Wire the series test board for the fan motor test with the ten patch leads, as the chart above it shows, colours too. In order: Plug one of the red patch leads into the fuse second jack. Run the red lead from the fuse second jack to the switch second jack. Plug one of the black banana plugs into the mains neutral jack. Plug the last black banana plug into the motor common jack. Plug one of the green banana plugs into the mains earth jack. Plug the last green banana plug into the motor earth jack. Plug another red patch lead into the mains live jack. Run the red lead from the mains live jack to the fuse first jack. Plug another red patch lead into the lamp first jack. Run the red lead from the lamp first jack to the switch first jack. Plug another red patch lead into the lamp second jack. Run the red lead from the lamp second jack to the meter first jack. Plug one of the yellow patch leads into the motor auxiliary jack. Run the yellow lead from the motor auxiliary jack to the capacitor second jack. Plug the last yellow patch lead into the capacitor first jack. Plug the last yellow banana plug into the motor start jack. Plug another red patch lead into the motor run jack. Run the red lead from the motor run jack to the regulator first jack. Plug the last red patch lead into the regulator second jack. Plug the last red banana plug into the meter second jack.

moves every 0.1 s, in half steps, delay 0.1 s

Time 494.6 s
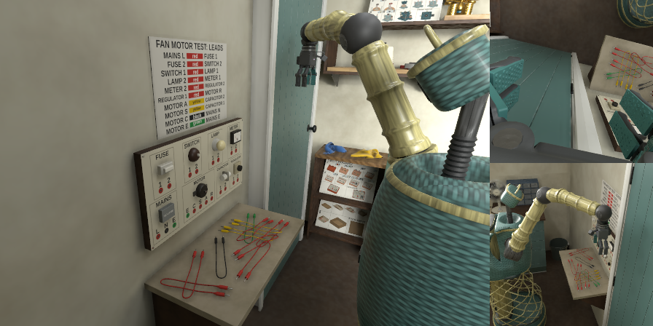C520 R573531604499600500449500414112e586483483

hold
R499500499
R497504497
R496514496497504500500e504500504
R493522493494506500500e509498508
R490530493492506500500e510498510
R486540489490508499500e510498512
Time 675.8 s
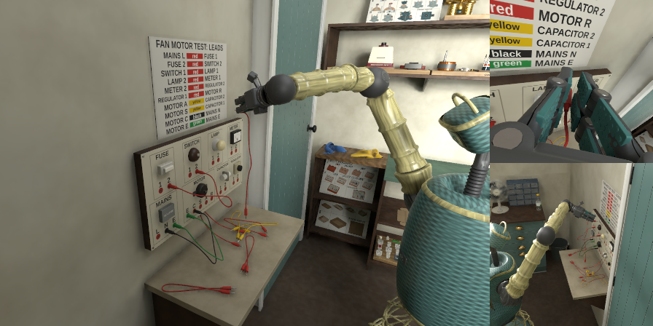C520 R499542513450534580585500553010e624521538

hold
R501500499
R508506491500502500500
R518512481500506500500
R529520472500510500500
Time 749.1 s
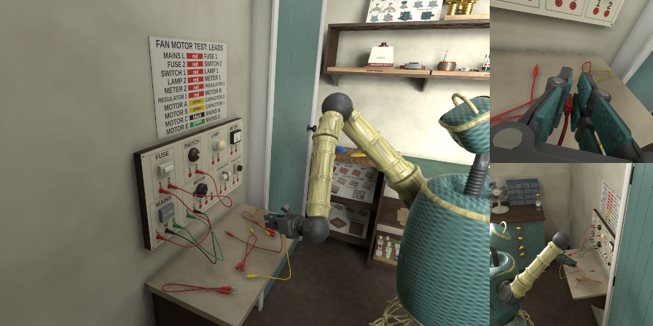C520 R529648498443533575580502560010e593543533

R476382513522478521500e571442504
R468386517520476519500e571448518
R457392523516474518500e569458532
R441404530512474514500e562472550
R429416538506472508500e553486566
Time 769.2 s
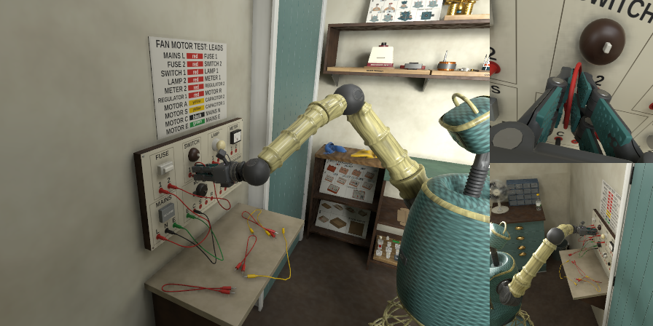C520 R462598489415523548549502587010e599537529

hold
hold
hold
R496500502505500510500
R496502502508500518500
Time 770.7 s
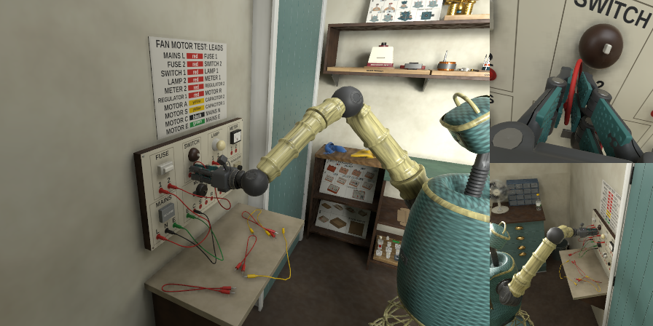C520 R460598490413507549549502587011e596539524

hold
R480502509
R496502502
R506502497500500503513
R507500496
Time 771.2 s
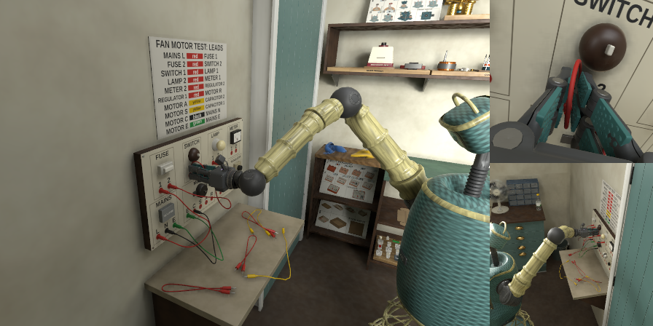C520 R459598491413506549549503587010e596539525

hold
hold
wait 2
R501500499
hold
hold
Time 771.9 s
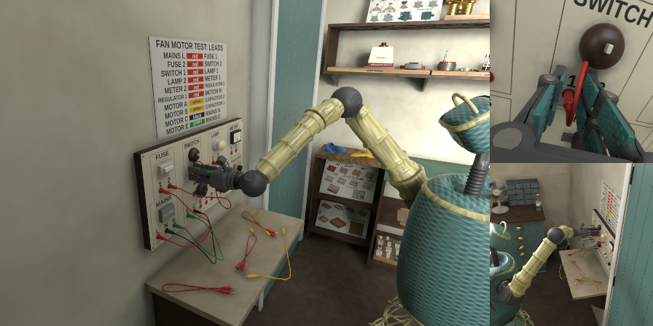C520 R459598490413505549549503587023e596539524

R521500489
R545500479e518484498
R568496465e528476496
R579496459e535468489
R593492453e543464483
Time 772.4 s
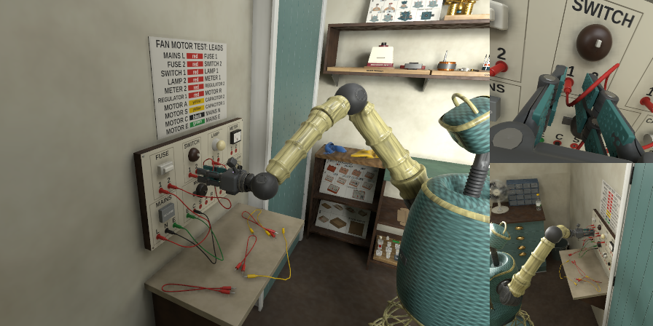C520 R468598486413505549549503587023e600535523

R602490450500502497500e546462480
R609492454494508492500e548464482
R611492461490518485500e546466483
R614492473484528476500e541472489
R616494485475540468500e534478499
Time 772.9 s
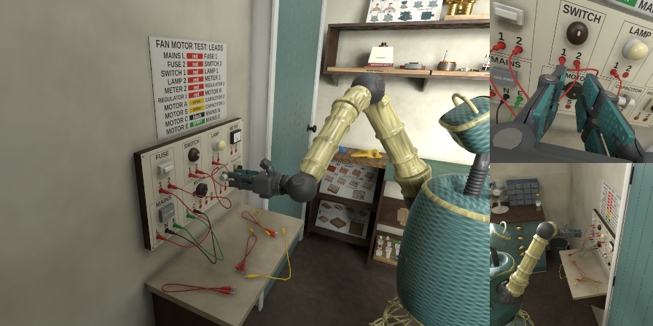C520 R499596473418514555556503583023e612526519

R619500505466552463500e523488511
R617506522461562463500e512496522
R612514542455570466500e501502540
R602518552454574473500e499506554
R579516547460564481500e500508555
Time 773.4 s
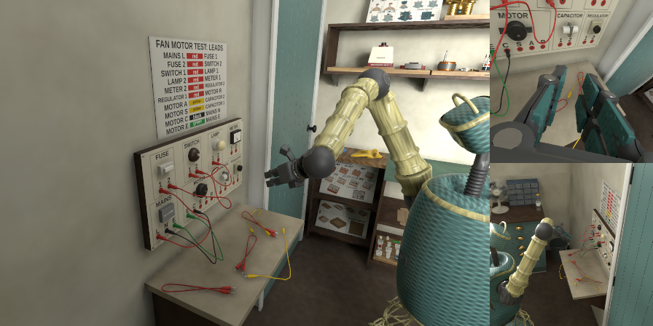C520 R530598478464557573591504542023e618522524

R558512532470546488500e503508547
R532506516484526493500
hold
R501500499499504499500
hold
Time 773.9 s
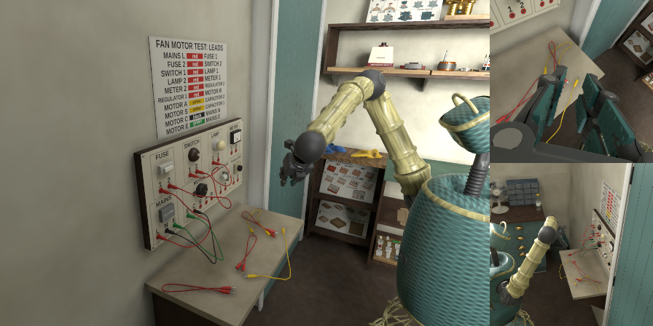C520 R541600484488572568599502515023e619523534

R500502506499504499500
R501516520490522499500
R500532538480542498500
R497548558470560502500e481528561
R498560569465576505503e485534582
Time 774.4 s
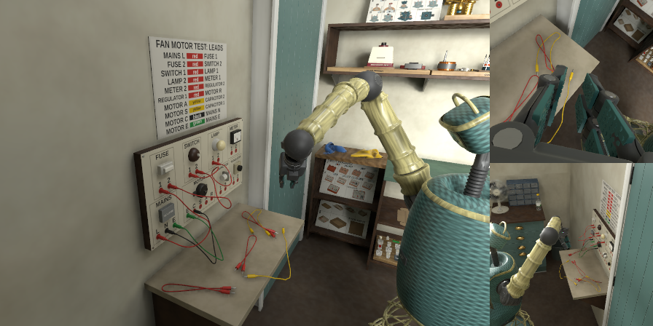C520 R541605490504579561600501492023e618525537

R498566572464582510500e496534589
R494568571468584514500e506532590
R485570566474584516500e509530580
R476576560481586518500e509528566
R465582555488586516500e499528548
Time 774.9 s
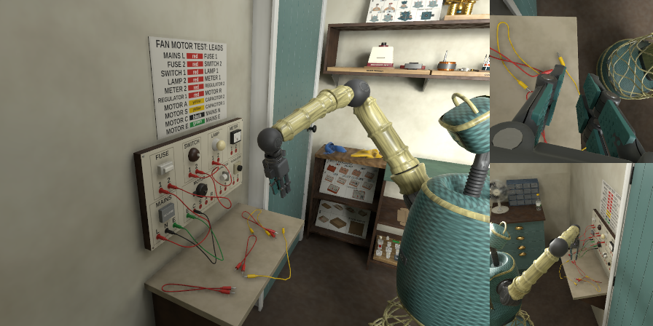C520 R538623509527594522564499423026e617534560

R456586549492586512500e485528533
R449590540495584509500e475528518
R449594534497578506500e468530508
R458600527499564504500e465532505
R471600519502550504500e465530505
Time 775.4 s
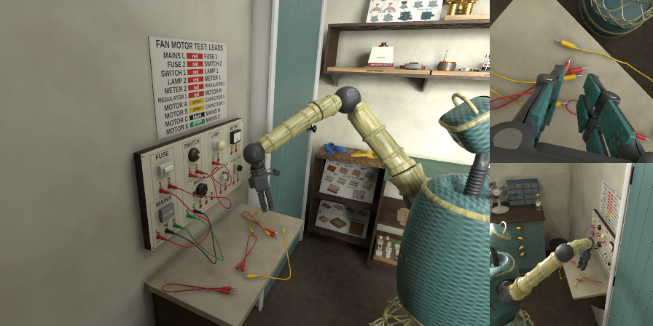C520 R526648521527596495492497400026e612542568

R488584510502528504500
R501562501500508503500
R506532497
hold
hold
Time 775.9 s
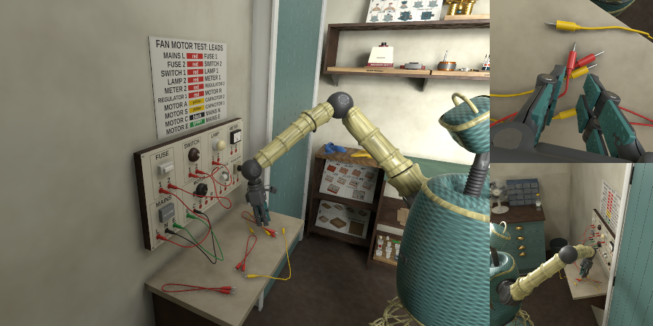C520 R524666523524597491474497403026e605548569

hold
hold
hold
R508512500500500500487
R514524500
R513528501
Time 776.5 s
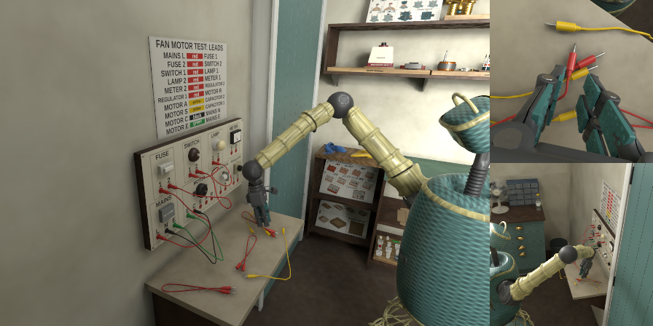C520 R525667523524597491474497403022e605548569

R508522500
R506516497
R503510497
hold
R501502499
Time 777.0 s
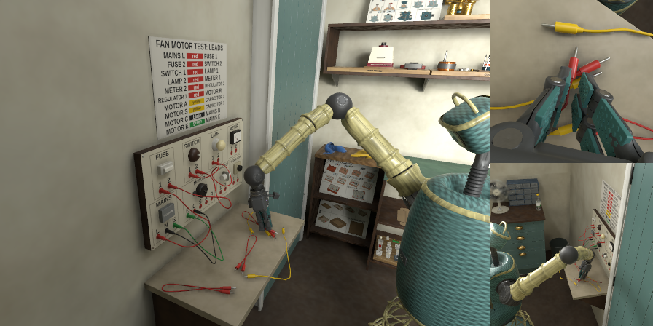C520 R526672523524597491474497403013e604549569

R501500499500500500486
hold
hold
hold
hold
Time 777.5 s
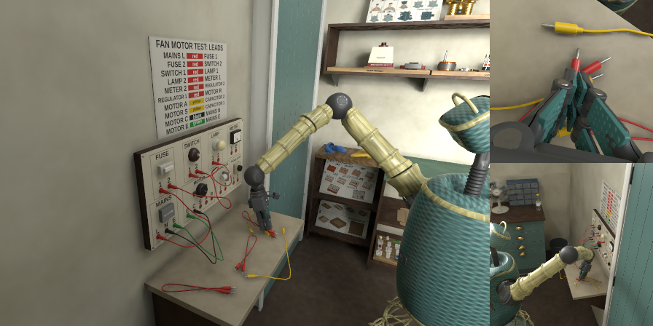C520 R527672522524597491474497403002e604549569

hold
R500470500e514492505
R501436501e530480506
R506404508501496501500e545466507
R510390515503494503500e555460508
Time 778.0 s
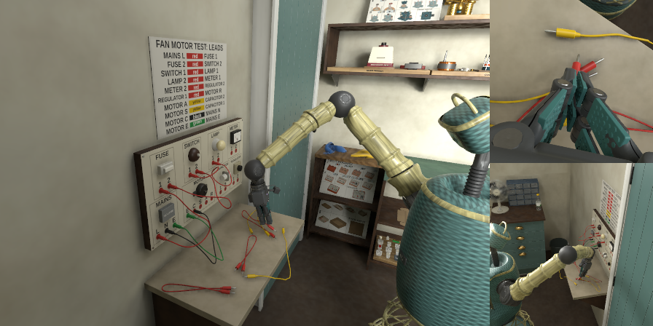C520 R526666523523597491474497403002e607547570

R516386524502490504500
R521388531502484507500
R522388535503480508500e573466522
R524388533503480508500e569472523
R521388528502480507500e564476519
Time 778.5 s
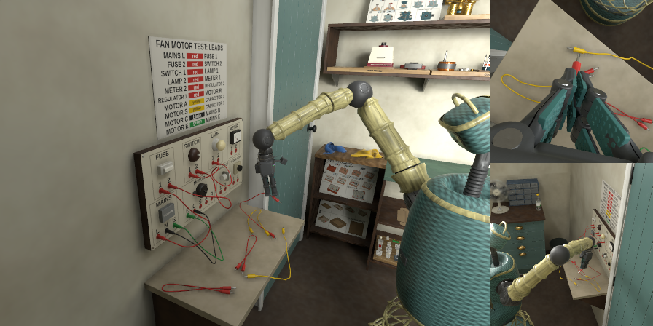C520 R532632530517598495488497401002e625536574

R519386523502480507500e558480514
R518386519502478507500e554482510
R516384515500478506500e547484506
R512384514500480506500e538486503
R509384511500480506500e531488499
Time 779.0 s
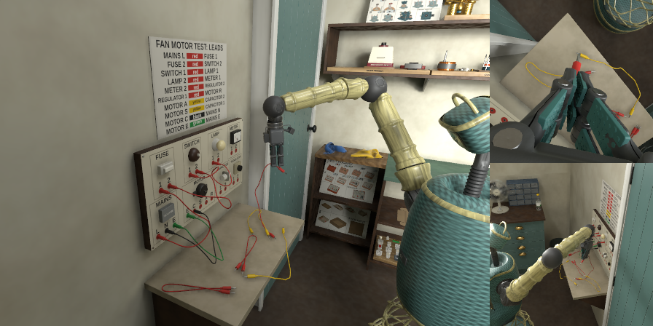C520 R536604536511599498506497400002e642531578

R507382510500480506500e525486494
R507386507502482504500e517488491
R504406504500486503500
R501434501500488503500
R499468501
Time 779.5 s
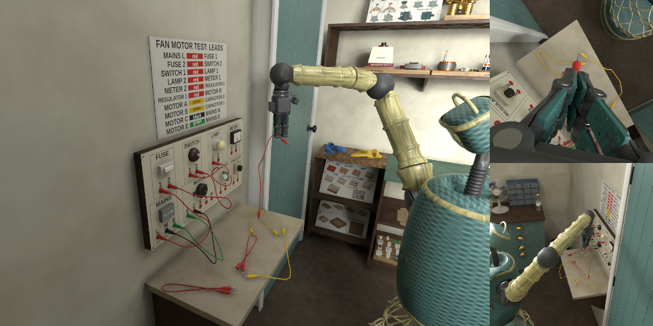C520 R539572539505600499524498403002e649528577

hold
R499500499
hold
hold
hold
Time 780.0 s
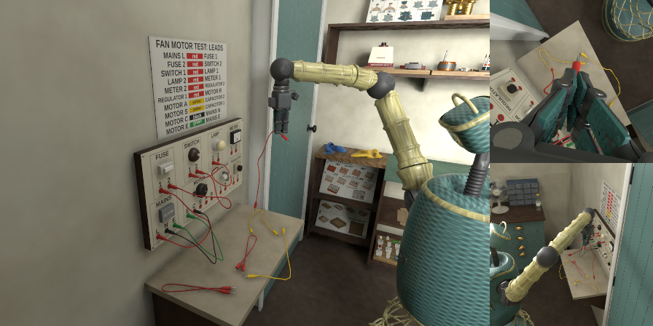C520 R538569539505600499526498403002e649527576

hold
hold
hold
hold
hold
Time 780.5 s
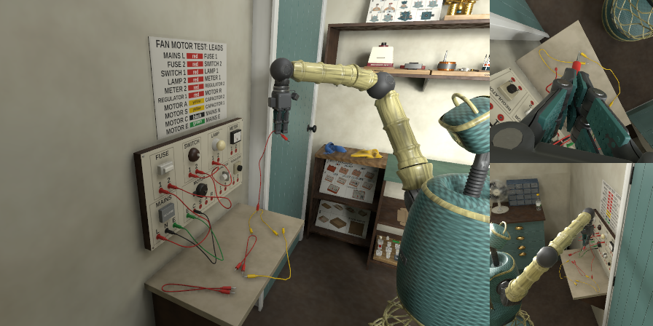C520 R538569539505600499526498403002e649527576

hold
hold
hold
hold
hold
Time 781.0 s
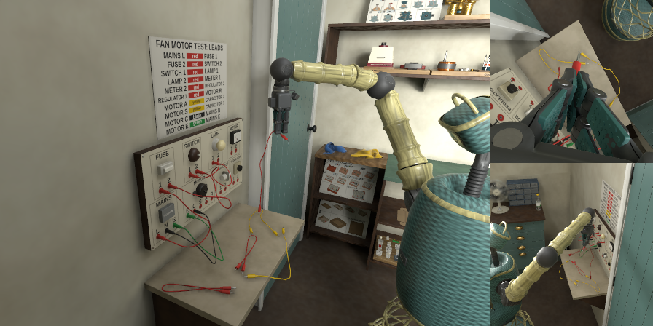C520 R538569539505600499526498403002e649527576

hold
hold
hold
hold
hold
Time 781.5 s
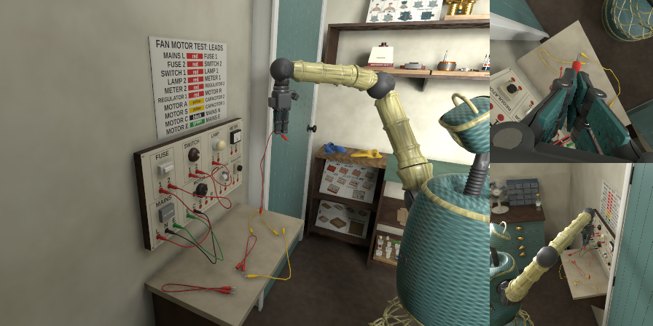C520 R538569539505600499526498403002e649527576

hold
hold
hold
hold
hold
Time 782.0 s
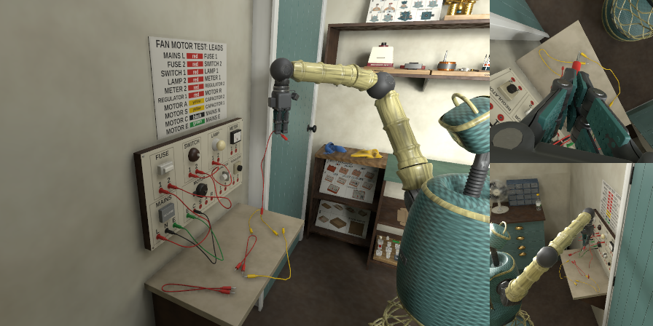C520 R538569539505600499526498403002e649527576

hold
hold
hold
hold
hold
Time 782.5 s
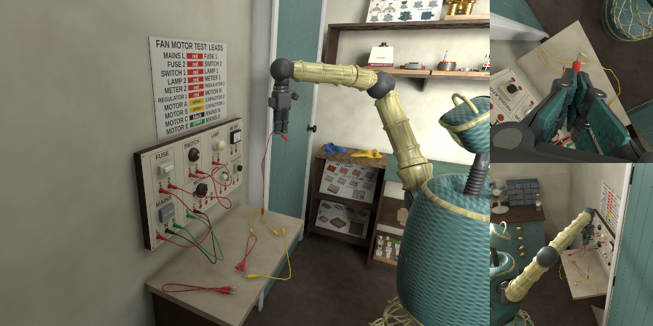C520 R538569539505600499526498403002e649527576

hold
hold
hold
hold
hold
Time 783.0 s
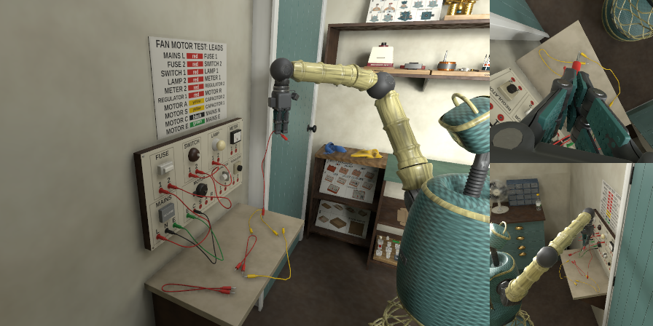C520 R538569539505600499526498403002e649527576

hold
hold
hold
hold
hold
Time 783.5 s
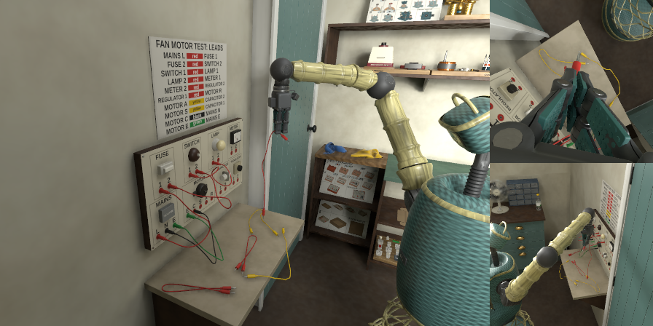C520 R538569539505600499526498403002e649527576

hold
hold
R487500496503498500500
R471500492507494501500
R456500489514488505500
R447498486519482509500
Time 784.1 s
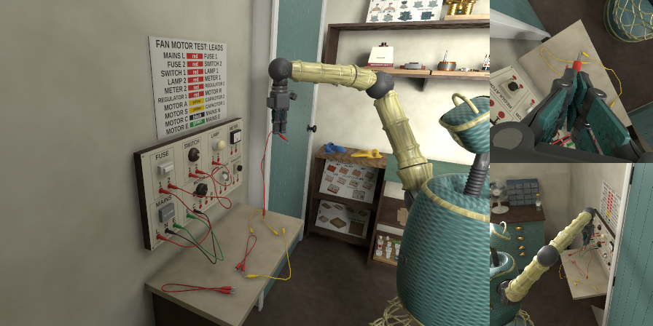C520 R536569538505600502528500404002e646527574

R440498485522478512500e464494463
R433498486524474515500e462496462
R429500488526474516500e468494461
R430500487525474518500e471494464
R436498486522476518500e476496470
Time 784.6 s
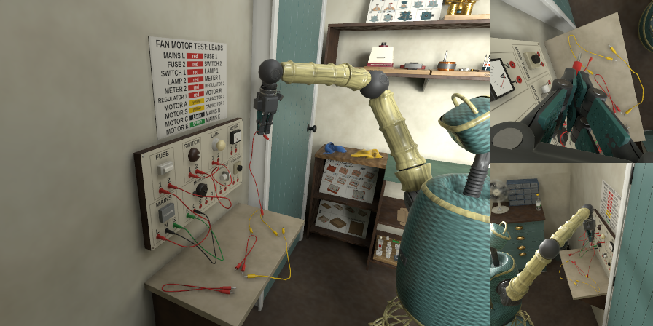C520 R519569535492597522546523414002e636525563

R443500488517478516500e481500477
R454500490513484512500e483500484
R466498493509490508500
R481498493
hold
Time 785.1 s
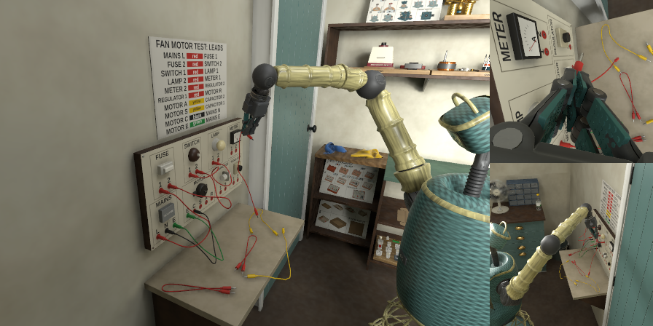C520 R505569533477592533555540427002e630525557

hold
hold
R500500500
hold
hold
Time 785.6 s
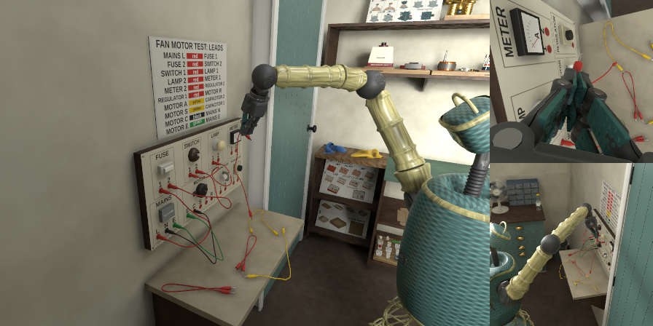C520 R504569532476591533555541428002e629525557

hold
hold
hold
hold
hold
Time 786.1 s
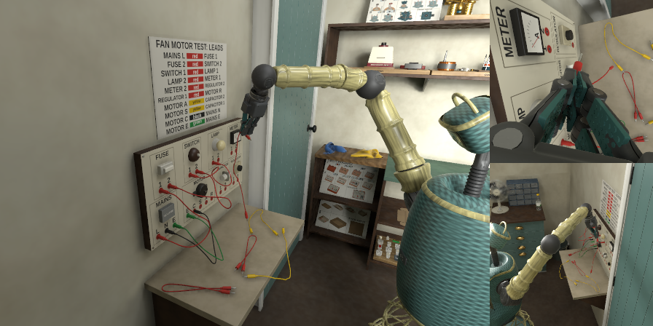C520 R504569532476591533555541428002e629525557

hold
hold
hold
hold
hold
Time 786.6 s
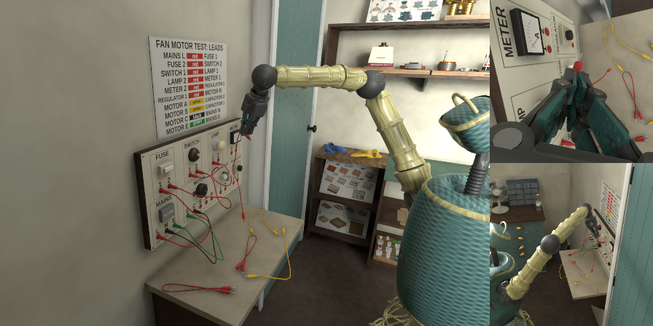C520 R504569532476591533555541428002e629525557

hold
hold
hold
hold
hold
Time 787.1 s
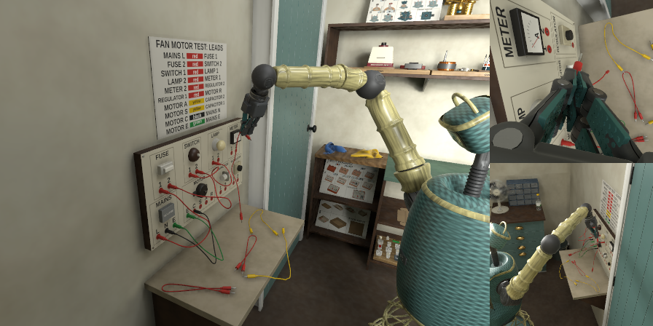C520 R504569532476591533555541428002e629525557

hold
hold
hold
hold
hold
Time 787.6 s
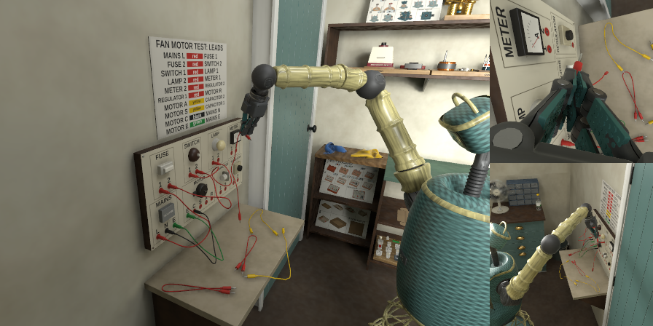C520 R504569532476591533555541428002e629525557

hold
hold
hold
hold
hold
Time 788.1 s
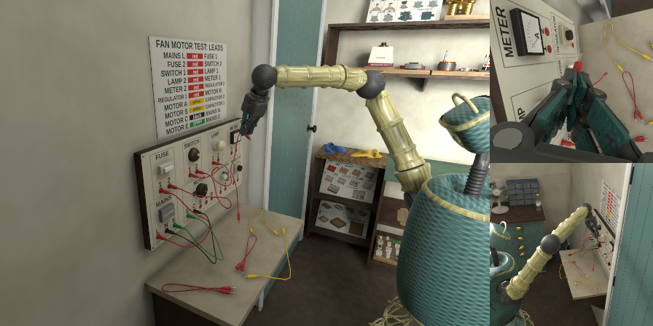C520 R504569532476591533555541428002e629525557

hold
hold
hold
hold
hold
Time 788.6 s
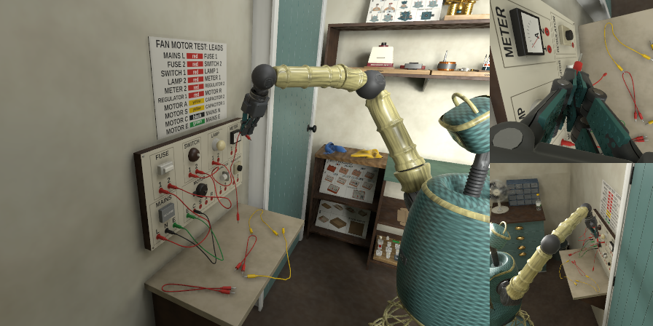C520 R504569532476591533555541428002e629525557

hold
hold
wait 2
R500512500
R500526500
R499532499
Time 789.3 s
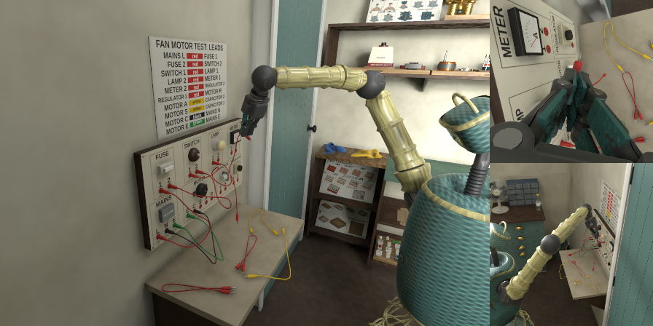C520 R504571532476591533555541428002e629525557

R500528497
R500520497
R501514499
R501510499
R501506499
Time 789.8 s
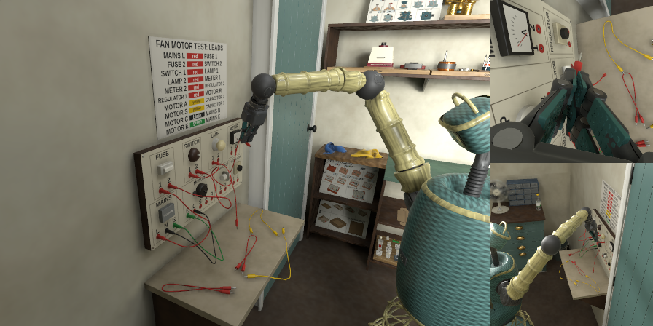C520 R504577532476591533555541428002e629525558

R499504499
R499506499
R500508500
R501506499
R501506499e499506507
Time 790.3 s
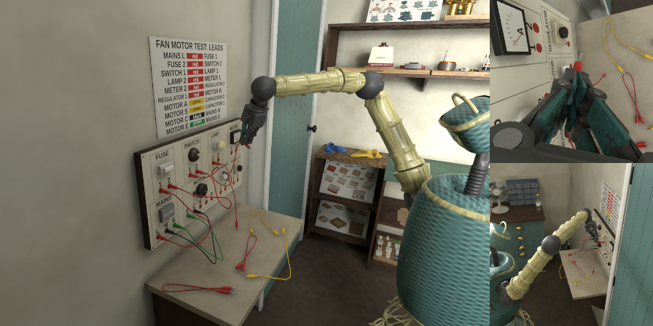C520 R504579532476591533555541428002e629526558

R501508499
R500506500
hold
hold
hold
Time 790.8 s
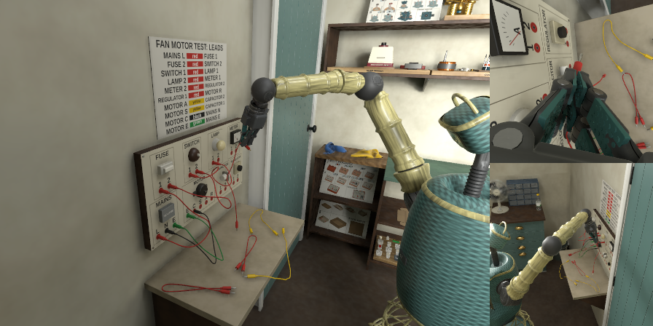C520 R504581532476591533555541428002e629526559

hold
R516514480496488496500
R536530459490478490500
R552546445485470486500
R559558435484464482500e506522552
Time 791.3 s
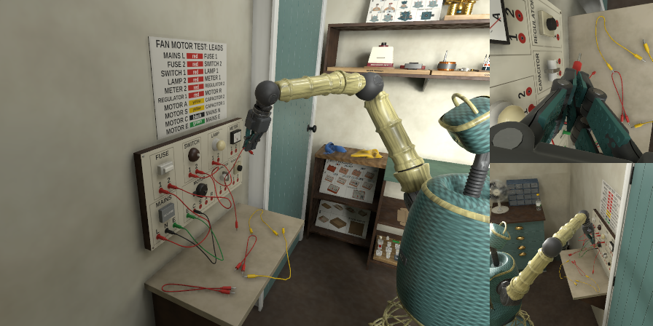C520 R509585526477594527565535432002e630527562

R560572433484462479500e494528550
R558582439487466479500e487530540
R555588447489466479500e483530533
R554592460495466479500e478532532
R555594480499462480500e480534536
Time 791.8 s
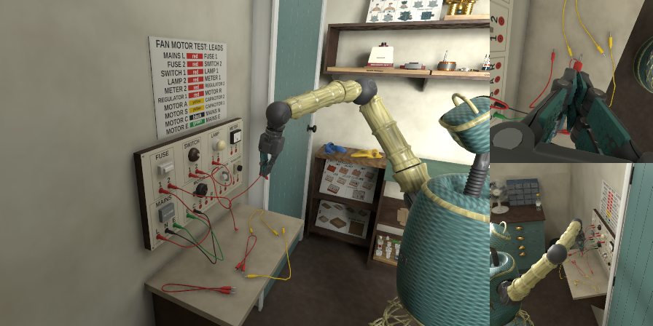C520 R524606510488599510588516456002e629533572

R554598501504456481500e484538540
R552596524507452484500e490540546
R547592541510450487500e496538548
R541586555515450492500e506534547
R537584565521450495500e510532545
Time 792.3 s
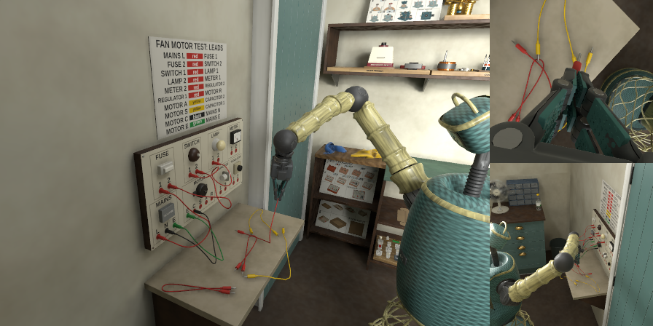C520 R538632515497599514600504498002e626543584

R529578574523452499500e515528542
R522576579524452504500e521526542
R518576580526454508500e524528542
R511578579526454513500e524530542
R503582569524458515500e514532538
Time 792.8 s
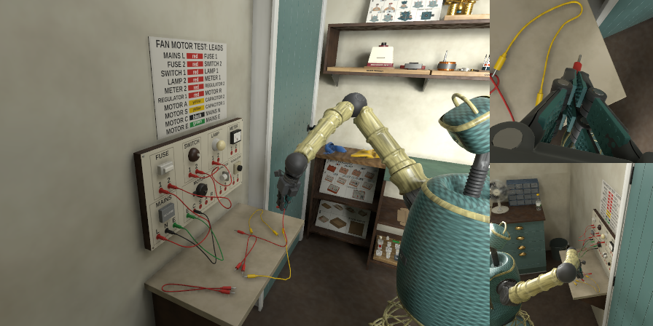C520 R545654536483594531590502543002e630552596

R499586554522464515500e498534528
R499578527513478510500e482528513
R502560504504492504522e473518499
R501532496e480510495
R500508497e494504497
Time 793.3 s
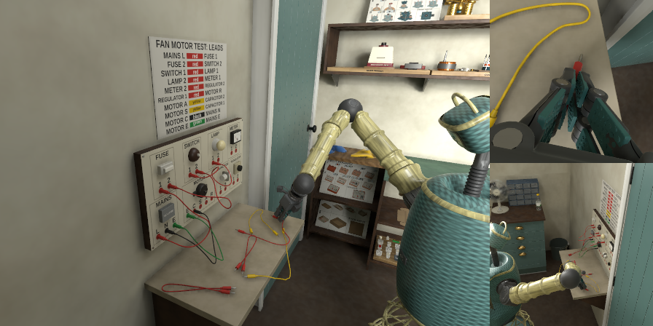C520 R545674545468587537579502562009e629559602

Re500502500
R500498500503500503500
R501492499519500515500
R503486497535502527500e457464440
R500482497542502534500e441464423
